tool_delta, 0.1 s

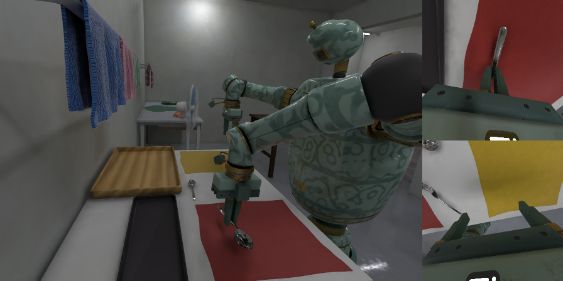R 93 228 947, 0 100 0, -22 0 98, 110. L 68 340 498, -8 100 -3, 95 8 31, 8. Base. Camera 386, 1 26 97, 100 -6 0

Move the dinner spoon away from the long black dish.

R500500500 L500514509498500500498 B500500500
